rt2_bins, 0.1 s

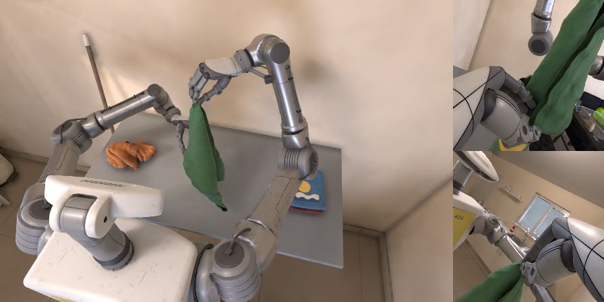R 496 -48 572, -33 47 -82, -47 67 57, 0, tips 19 50 131, 19 62 136, 6 58 135, -11 55 132. L 515 10 307, -86 -28 -42, -25 96 -13, 30, tips 15 -27 134, 25 -74 136, 7 -74 136, -11 -75 131. Base. Camera -73 -248 1104, 60 13 -79, 22 -98 1

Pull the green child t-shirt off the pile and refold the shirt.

0 128 128 128 128 128 128 255 128 128 128 128 128 128 128 128 128 128 128 128 128 128 128 128 128 128 180 128 128 128 128 128 128 128 128 128 128 128 128 128 128 128
